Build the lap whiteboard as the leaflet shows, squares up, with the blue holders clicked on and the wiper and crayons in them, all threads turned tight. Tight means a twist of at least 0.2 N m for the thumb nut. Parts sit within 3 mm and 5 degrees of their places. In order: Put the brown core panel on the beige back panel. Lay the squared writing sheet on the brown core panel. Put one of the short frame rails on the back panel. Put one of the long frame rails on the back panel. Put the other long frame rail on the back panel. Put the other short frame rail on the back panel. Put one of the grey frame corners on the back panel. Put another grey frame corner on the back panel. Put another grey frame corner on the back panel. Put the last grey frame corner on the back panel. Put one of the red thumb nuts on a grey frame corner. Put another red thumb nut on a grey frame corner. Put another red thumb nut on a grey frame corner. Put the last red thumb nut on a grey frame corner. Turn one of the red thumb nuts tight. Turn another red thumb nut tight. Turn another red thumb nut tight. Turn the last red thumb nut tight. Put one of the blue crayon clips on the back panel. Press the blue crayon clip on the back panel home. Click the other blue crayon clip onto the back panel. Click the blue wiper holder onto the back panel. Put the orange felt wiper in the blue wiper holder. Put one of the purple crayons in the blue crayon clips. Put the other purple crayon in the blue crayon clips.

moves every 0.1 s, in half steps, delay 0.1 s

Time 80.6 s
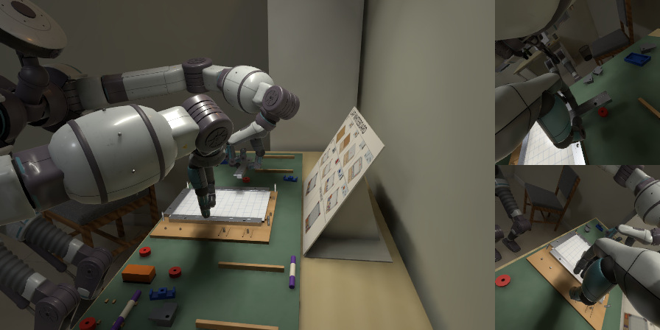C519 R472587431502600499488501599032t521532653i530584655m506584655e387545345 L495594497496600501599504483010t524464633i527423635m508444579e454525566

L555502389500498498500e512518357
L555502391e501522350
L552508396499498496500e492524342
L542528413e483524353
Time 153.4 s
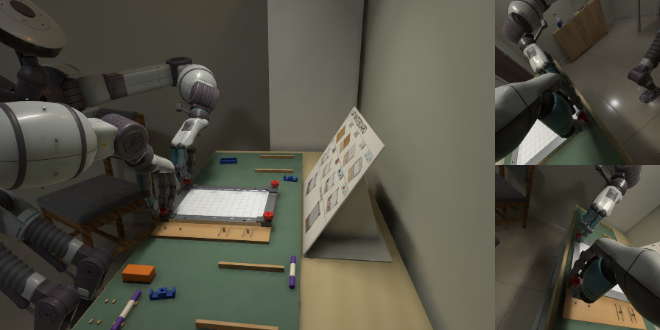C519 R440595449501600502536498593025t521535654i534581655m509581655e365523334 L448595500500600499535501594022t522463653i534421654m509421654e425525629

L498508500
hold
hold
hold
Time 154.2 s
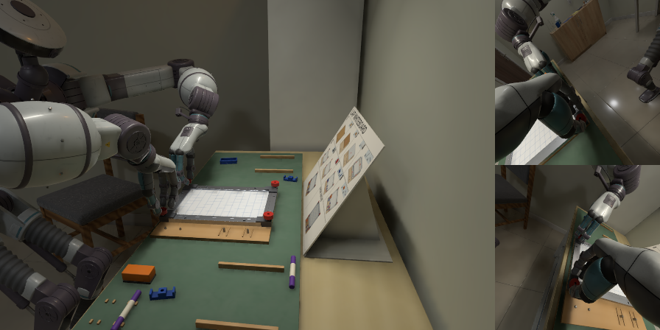C519 R440595451501600502536498593027t520532654i534579655m509579654e368523335 L447597497500600499535501594027t523468654i534421654m509421654e427526627

R470504500t502506499 L528504498t499494499e505500495
R473504482t503507499 L526504514498500500500t498493499e495504507
R490502475 L511502523
R505500479t500501500 L493500521t500499500
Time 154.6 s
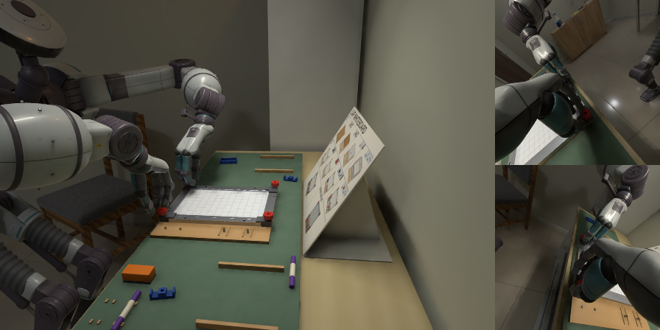C519 R435596449502600502536497593022t522538653i534579655m509583655e363524332 L452597499499600498535502594021t521462653i534420655m509421654e426526627

R518500481t500499500m500496499 L480500519t500501500
R525502480m499493498 L476502518i500504499
R530504484m499491497e510496503 L472502514i499506499
R531504490m499489497e515494504 L471502510i499507499
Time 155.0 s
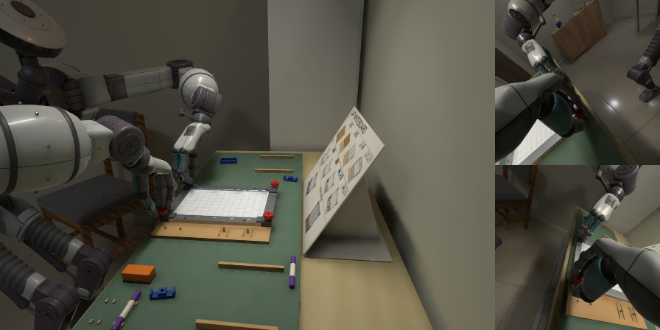C519 R439595447501600503535497593024t522537653i535581655m509583655e363524332 L447597502500600498535502594023t521462653i534419655m508419655e423527631

R533502487i499497499e515496506 L469502510i499505499
R529504490i498494499m500499500e515498506 L473504508i500501500m501504499
R520504511i497492498m500503501e524494511 L484504488i500498500m501505499
R505504536i497492498e534490515 L499502468m501505499
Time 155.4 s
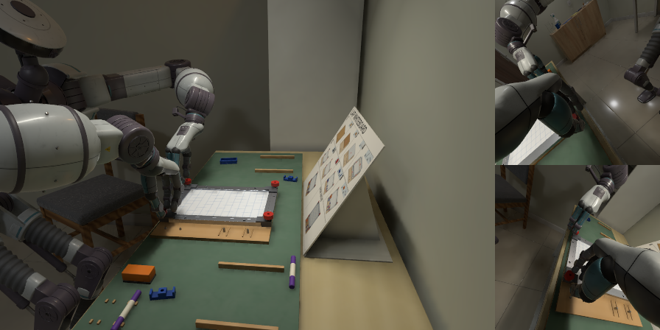C519 R444595446501600503536497593021t522537653i534580655m509576654e366524334 L442597502500600498535502594021t521462653i533423654m509420655e422526632

R487502534i498495499e522494511 L518502467
R473500520i500500501e498492500 L529500480m500499500
R464500515i501502501 L534500485
R464502515t505504500 L536502485
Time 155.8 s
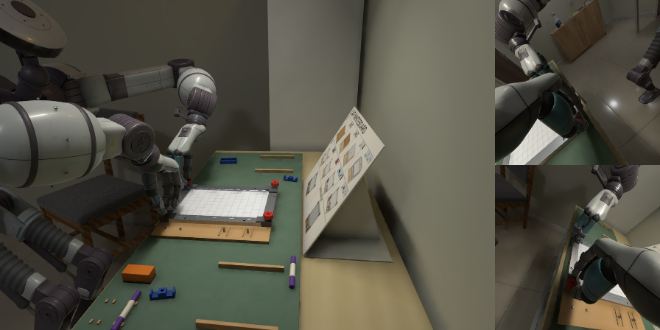C519 R440595451501600502536498593026t517531654i533577655m509578654e368522335 L446597497499600499535501594027t527469654i533421654m510422654e426526627

R468504501t506507499i501502500 L536504497t492493498
R473504482t505508499 L528506512t494492498e497500505
R488500473 L509502521t498496499
R505498477t500501500 L491498521t501500500
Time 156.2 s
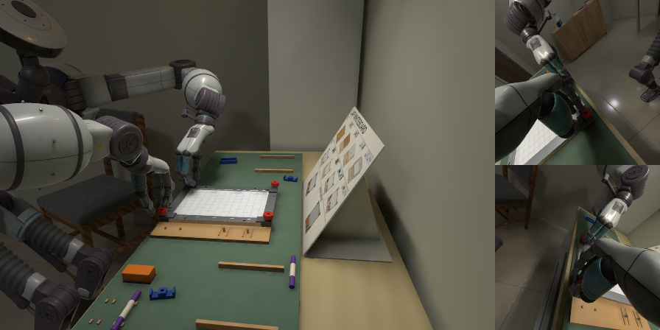C519 R435596449502600502536497593022t523539653i534579655m509583656e363523332 L452598499499600498535502594020t519461652i533421654m509421654e427526627

R518500481t499499500m500496499 L480498519t503501501
R528502482t499498500m500493498 L476502518
R530504484t499498500m500490497 L472504514i500506499
R531504488m500490497 L471502510i500506499
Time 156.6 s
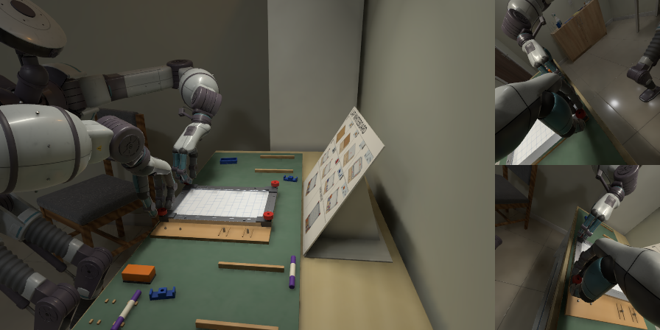C519 R439595447501600503535497593024t522537653i534582655m509582655e363524333 L447597502500600498535502594023t521463653i533419655m509419655e423527631

R531504488i499497499m500492497 L469502510i500505500
R529504492i498493499m500499500 L473504508i500501500m500504499e491494507
R520504511i498492498m500502501e526492510 L484504488i500499500m500505499
R507504533i498492498m500504501e535484517 L499502468
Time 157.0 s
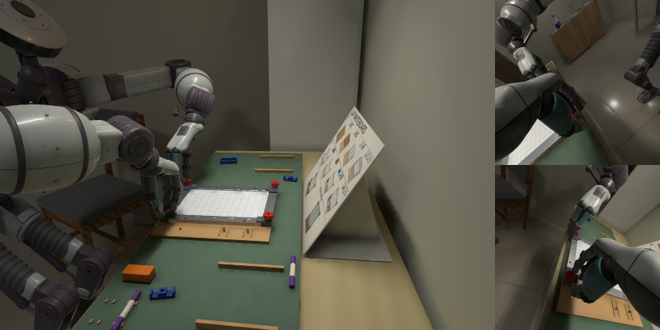C519 R444596446501600503536497593021t522537653i534580655m509576654e366524334 L442597502500600498535502594021t521463653i533423654m509420654e422526632

R489502534i499495499m500503501e520484509 L516500467
R473500520i500500501 L527500480m500499500
R464500515i501502501 L534500485
R464502515t506504500 L536502485t493497499
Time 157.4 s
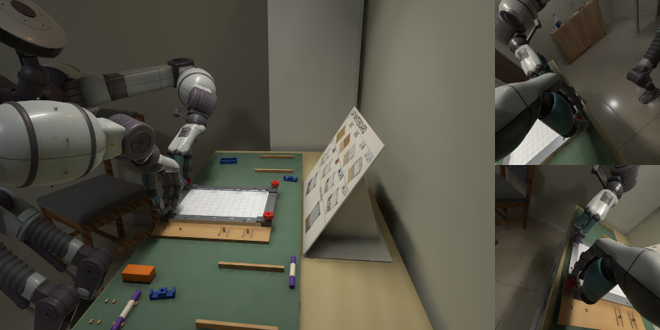C519 R440595451501600502536498593026t516532653i533577655m509579655e368522335 L446597497499600499535501594026t528468655i533422654m509421654e426525627

R468504501t507507500 L536504497t492493498
R473504482t506508500i500501500 L530506512t493492498
R488500473 L511502521
R505498477t499500500 L491498521t501500500
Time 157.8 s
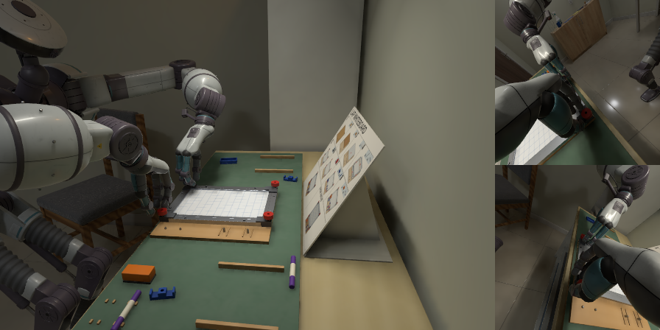C519 R435596449502600502536497593021t523539653i534579655m510583656e362524332 L452598499499600498535502594020t519461653i533421654m509421654e427527627

R518500481m499496499 L478500519
R528502482t498498500m499493498e505496503 L474504518e482498519
R530504486m499490497e513494504 L474504514e486496514
R531504488m499489496e515496506 L473502510i500505499e488492512
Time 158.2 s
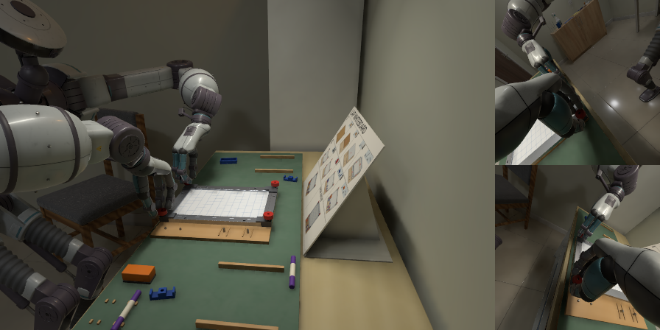C519 R439596447501600503535497593024t522537653i534581655m509582656e363524333 L447597502500600498535502594023t521462653i534419655m509419655e423527631

R533502487m499491497 L469504510
R529504490i499494499m500499500 L473504508i500501500m500504499
R518506512i498493498m500503501 L484504488i500499500m500505499
R505504536i499493499 L499502468
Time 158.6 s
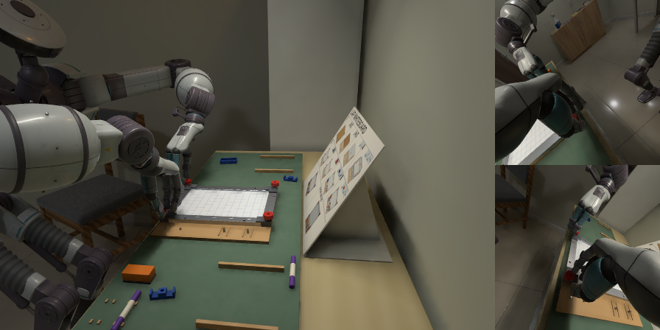C519 R444596446501600503536497593020t522537653i534580655m509576654e366524334 L442597502500600498535502594021t521462653i534422654m509421654e422526632

R489502534i499495499 L516502467
R474500518i500500501e496492499 L526500484m500499500
R473500498i500502500e483496494 L524500501m500499501
R480502487t505504499 L518502512
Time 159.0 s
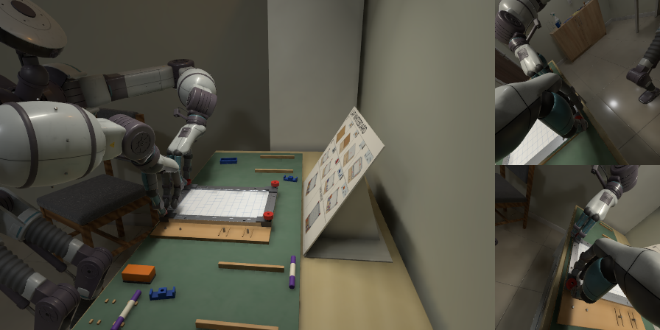C519 R441596450501600502536498593024t517534654i533577655m509578654e367522335 L446597498499600499535501594023t525465654i534421654m509422654e425526628

R492502487t505505499 Lt494497499
Rt504503499 L505502505t496497500
Rt501500500 Lt499499500
Rt499499500
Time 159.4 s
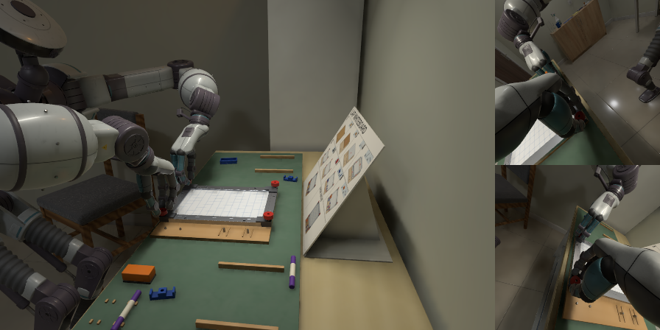C519 R440596449501600502536498593020t523538653i533579654m509578654e365523334 L447598500499600498535502594021t520463653i534421654m509421655e425527629

L500500498
R503500508 L497500492
R504502516 L498500486e510494486
R495502519 L510500482t501499500e514492484
R480500515t500503500 L524500482t501496500e517498479
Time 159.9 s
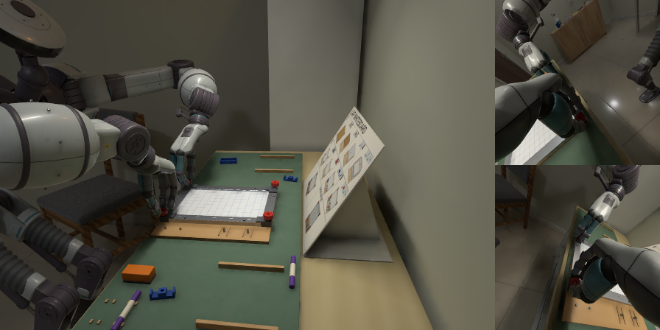C519 R440596451501600502536498593025t521533654i533579654m509578654e367522335 L447597498500600499535501594025t521467654i534421654m509421655e426526627

R472502502t502506499 L530502496t500494499e510500486
R474502490t503507499 L526502510t500494499e498504502
R492502483t501503500 L509500519t500498499
R508502483t500500501 L491500520t500501500
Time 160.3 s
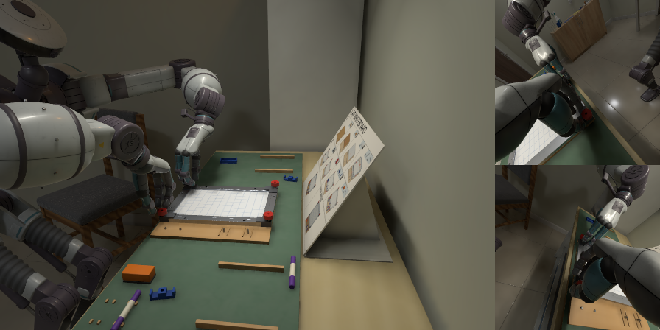C519 R435596450501600502536498593021t522538653i533579654m509579654e363523333 L452598498499600498535502594020t521462653i534421654m509421655e427527627

R520500481t500499500 L480500519
R525502480t500499500m500497500 L476502518
R528502486500500502500m500495499 L472504514i500505499
R529504492m500495499 L471504510i500505500
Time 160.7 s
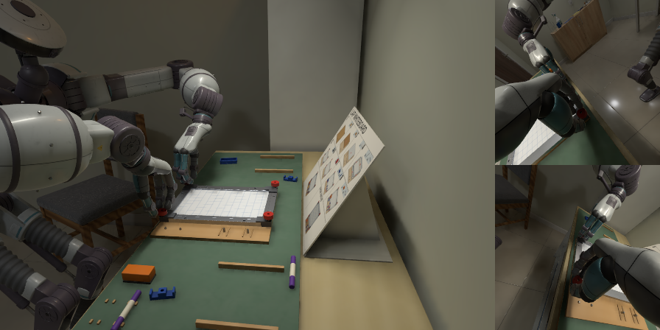C519 R439596447501600503535497593023t521537653i534580655m509582655e364524333 L448597501500600498535502594023t521463653i534418655m509421655e423527631

R531504490i500498500 L469504510i500504500e488494512
R529504490m501500500 L473504510i500501500m500503498
R517502508i499495499m500501500e519492507 L484504490i500499500m500504498
R502502526e522486511 L500504472m500504498
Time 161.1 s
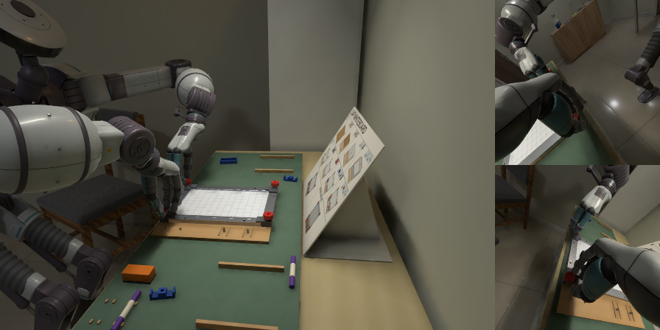C519 R444596446500600503535497593022t521537653i534582655m509578654e367524334 L443597503500600498535502594022t521463653i534423654m509419655e422526632

R484500529e513484508 L518502471
R472502516i500501500e496496499 L530500482m500500501
R463498513e490498497 L534498485
R463502513 L534502485t495497499
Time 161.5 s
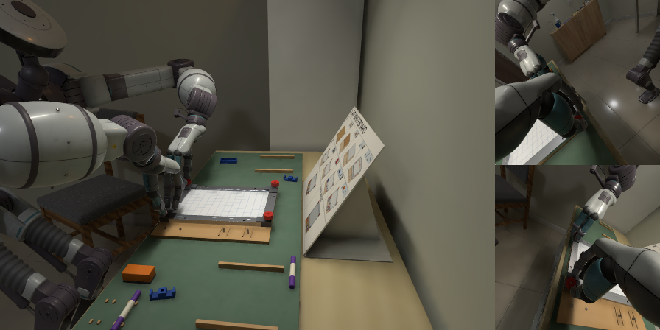C519 R441596450501600502535498593024t517534653i533578654m509579654e368522335 L446597498499600499535501594025t526467654i534421655m509422654e426526627

R468502504500500500500t506505499 L532502496t495494499
R477504491t505506499 L526502510t496494499
R492502483 L509500519t499498500
R506500483t500501500 L491500520500500500500t501500500e484496518
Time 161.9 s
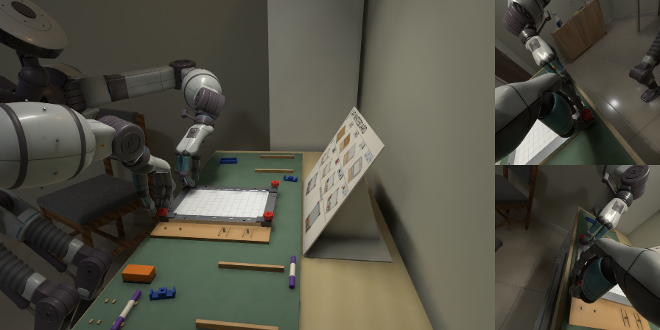C519 R435596450501600502535498593021t523538653i533579654m509580655e364523333 L452598498499600498535502594020t520462653i534421655m509421655e427527627

R520500481t499499500 L480500519t502501500
R525502480m500496499 L474502518
R528504486m500494498 L472504514i499505499
R531502490m499493498 L471504510i499506499
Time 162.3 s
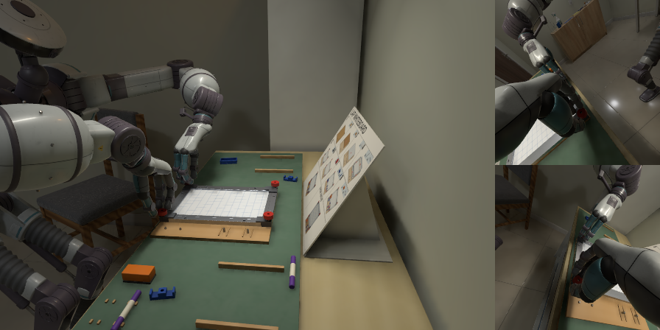C519 R439596447501600502535497594024t522537653i534580655m509583655e364523333 L448597501499600498535502594023t521462653i534418655m509421655e423527630

R533502489m499494499 L471504510i499504499
R529502490i499495499m500499500 L473504510i500501500
R515502508i499494499m500502500 L483504492i500499500m500505498e503492495
R502502528i499494499 L498502472
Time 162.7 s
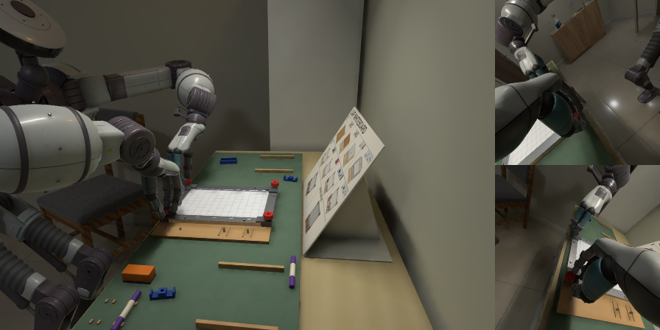C519 R444596446501600502535497593021t522537653i534582655m509577654e367523334 L443597503500600498535502594021t522462653i533423654m509418655e422527632

R484502529m500502501 L518500469m500504498
R472502516i500501500 L529502480m501500500
R465500513e487496496 L534500485m500499501
R464500515t504502501e489496495 L536502485t493498499
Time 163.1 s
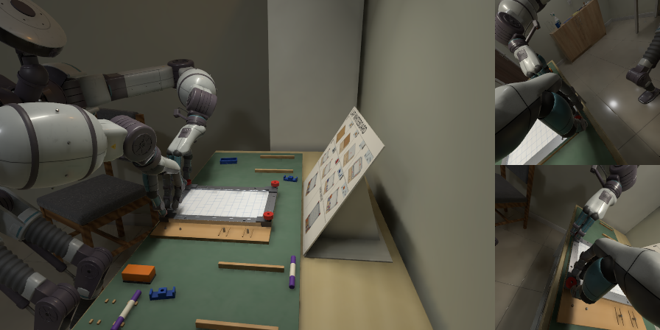C519 R441596450501600502535498594024t517534653i533578654m509579655e368522335 L446597498499600499535501594024t528466654i533422655m509423654e426526627

R468502504t505505500e483496494 L534504497t492495499
R476502489t505506500 L528504510t494494499e498500502
R492500483t502503500 L509502519t499498500e490494512
R508498483t500501500 L491496520t501500500
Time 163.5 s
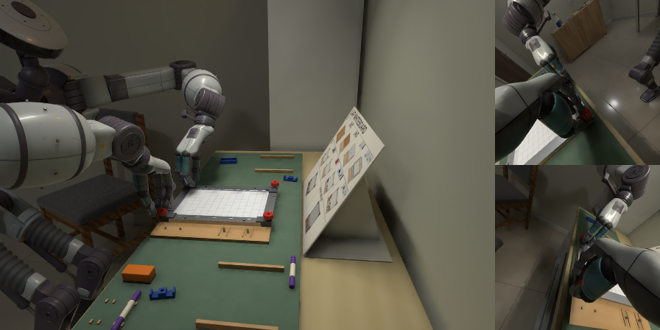C519 R435596450501600502535498593021t523538653i533579654m509581655e364522333 L452598498499600499535502594020t519462653i533422655m509421655e427526626

R520502481t499499500m500497499 L478500519t502501500
R526500482m500495498 L476502518t502501500
R520502495t499499500m500493497 L480504505i500505499
R511502507m499492497 L489502493
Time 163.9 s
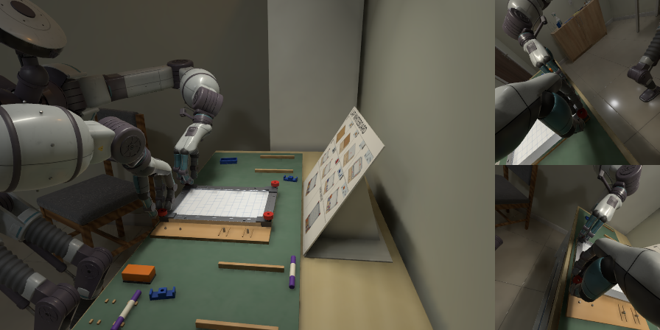C519 R439596447501600502535498594023t522537653i534580654m509583656e364523333 L448598501499600498535502594023t521463653i533418655m509421655e424527630

R507502507 L495502491i500505499
hold
Rm500501501 Li501500500
Rm500503501 Li500499500
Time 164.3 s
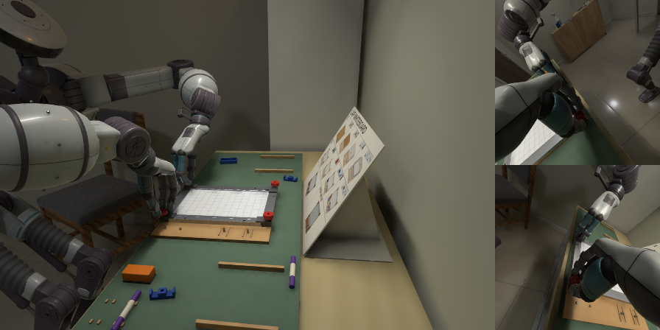C519 R440597448501600502535498593020t522537653i534579654m509576653e366523334 L447598500499600499535502594020t521463653i534423654m509421655e425527629

L500500502i500498500
R497500492 L503500506
R496500486 L502500512
R506500487i500499500 L492500511
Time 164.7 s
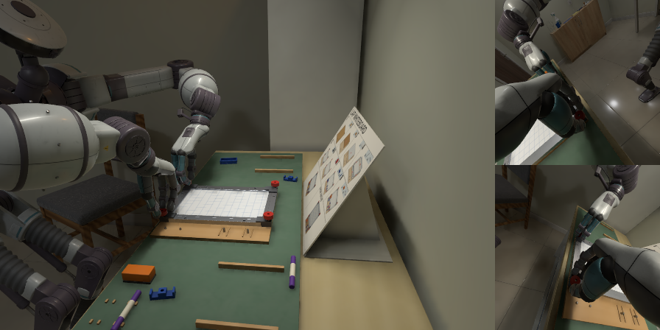C519 R440596448501600502535498593022t522537654i534581655m509579654e364523333 L448598501499600498535502594022t521463653i534420654m509421655e424527630

R519500491 L479500509
R529502490i499495500m501499500 L471502510
R529502490i499493499 L473502508e489494510
R517502508i498492499 L484502488m501505498e507492491
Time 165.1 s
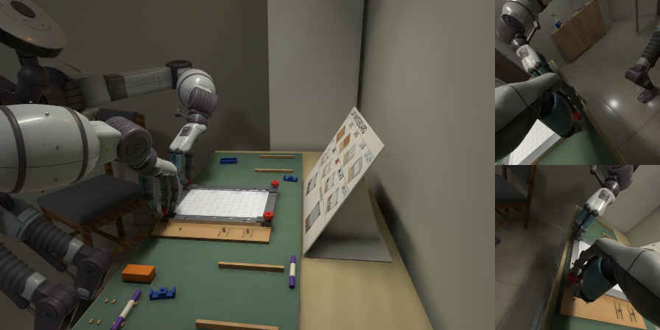C519 R443596446501600502535497593024t522537653i535584656m509579655e366523334 L444598502500600498535502594023t521463653i534421654m509418656e422527632

R502502528i499492498 L500502470e523490475
R484502529 L516502469
R472500518i500501500 L530500482m500499500
R464498515i500503501e487494494 L534500485t497498500
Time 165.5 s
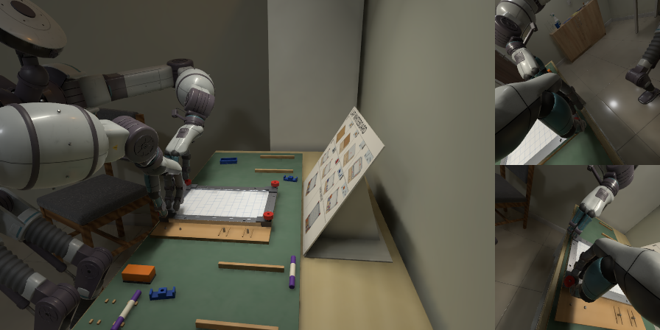C519 R443596450501600502535498593022t518535654i533575654m510579655e368523335 L444598498499600499535501594023t526465654i534421654m510422654e426526628

R464500515e489496495 L536502485t493496499
R468502504t507506499e480498491 L534504495t492493499
R476504487t505507499 L528506512t494493498
R493500479 L509500521
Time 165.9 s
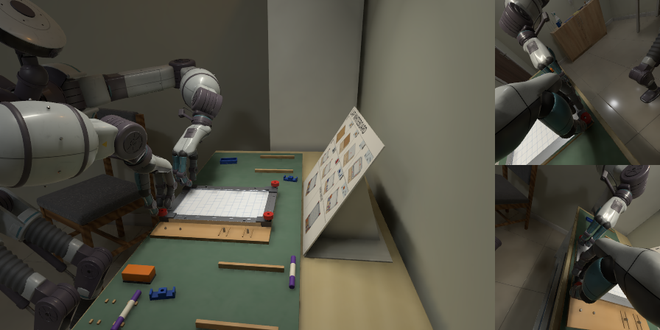C519 R436597451501600502535498593022t522536653i533578655m510579655e365522333 L451598497499600499535501594022t520463653i534421654m509421654e428527626

R507500481t499500500 L491498521t501500500
R520502483m499497499 L478500517
R526502482 L476502516t503502501
R530502486m498493498 L473504512i500503500
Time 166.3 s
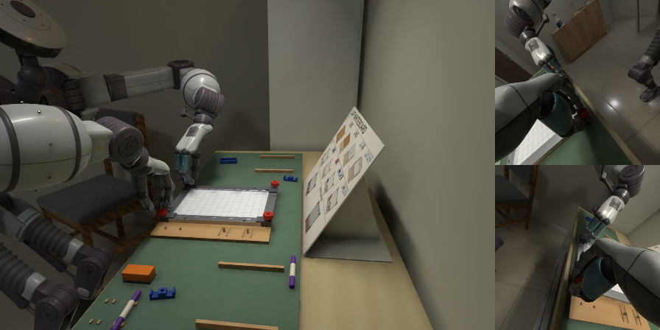C519 R437596448501600502535497594023t522538653i533578655m510584656e364523333 L449597501499600498535502594022t520462653i534419655m509421654e424527630

R531502488m499493498 L473504510t501501500i500504500e488492512
R531502488m500495498 L471502510m500501500e488494512
R529502490i499495498m501500500 L473502508i500501500e488498514
R518504510i499493498m500502501 L482504488i500499500m500503500e505502495
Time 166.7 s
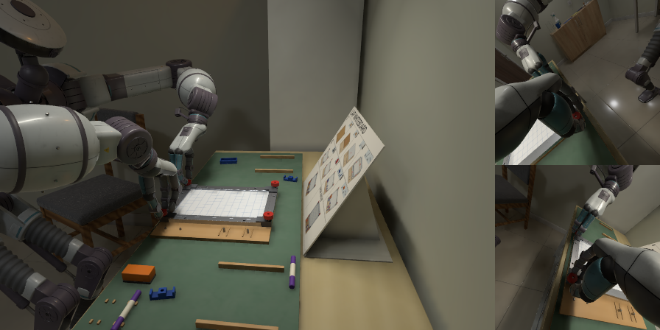C519 R443596446501600503535497593022t522537653i534584656m509577654e366524334 L444597502500600498535502594022t521463653i534422655m509419654e422527632

R502502530i499493498m500502501 L499504468m500503500e523496477
R484502529 L518502467e528496470
R472500516i500501500 L528500484m499500500e519496477
R464500513 L525500503m500499500
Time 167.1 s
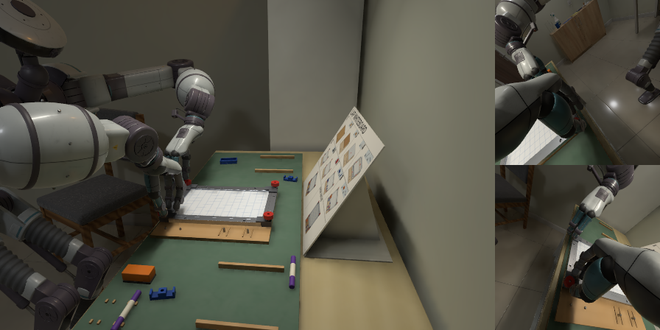C519 R443597450501600502535498593022t518535653i533577654m509579655e368522335 L444598498499600499535501594023t527465654i534421655m509422654e426526628

R466500515t505503500 L518500512t493496500
R468502504t506505500e483498494 L510504511t493496499
R476502489t505506499
R491500481 Lt497498499
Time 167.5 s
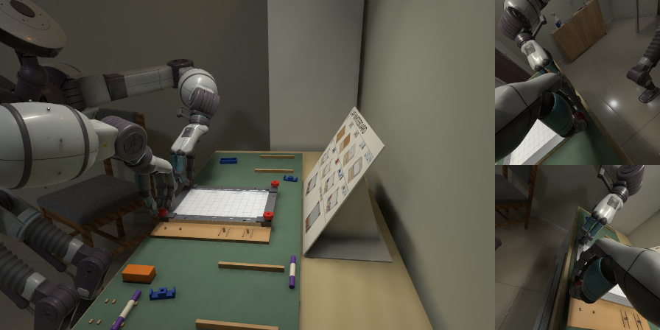C519 R436597451501600502535498594022t522536654i533579654m509579655e365522333 L447598500499600499535502594021t521463653i534421655m509421654e425527629

R507500481t500500499
R520502481t499499500
R527502480 Lt500499500
R530502484m500494498 L500500500t501499500
